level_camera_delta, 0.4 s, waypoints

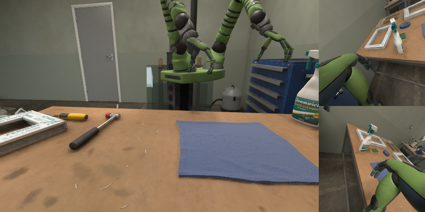R 193 72 823, -1 100 1, 64 1 -77, 103, tips 15 -18 144, 23 99 144, 6 100 144. L 609 32 939, 0 100 0, -58 0 81, 118, tips 15 27 141, 23 -110 144, 6 -110 144. Camera 261, -1 29 96, 100 2 0

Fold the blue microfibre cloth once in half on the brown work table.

R557523418502467505473t500513500i500481500m500481500 L500500500500500500500
